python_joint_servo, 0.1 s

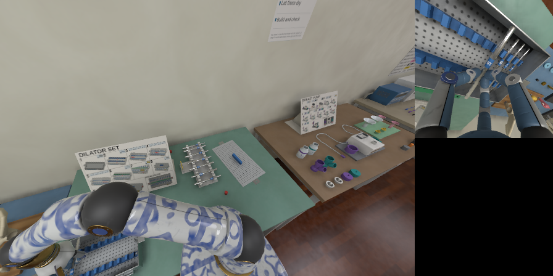R joints -64 53 14 74 -12 46 -12, 235 585 71, 0 16 -99, -2 99 16, 5, tips 0 -15 146, 6 5 145, -5 5 146. Torso joints 580. Base. Camera 17 123 768, 67 -25 -70, -34 -94 0
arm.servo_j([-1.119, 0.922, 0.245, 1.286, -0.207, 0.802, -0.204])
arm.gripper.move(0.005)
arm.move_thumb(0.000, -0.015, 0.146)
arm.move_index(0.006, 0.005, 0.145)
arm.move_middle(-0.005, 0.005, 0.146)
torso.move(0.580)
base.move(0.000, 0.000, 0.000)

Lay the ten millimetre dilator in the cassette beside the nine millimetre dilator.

arm.servo_j([-1.129, 0.938, 0.233, 1.284, -0.214, 0.788, -0.189])
arm.gripper.move(0.000)
arm.move_thumb(0.000, -0.003, 0.140)
arm.move_index(-0.006, -0.003, 0.136)
arm.move_middle(0.008, -0.005, 0.136)
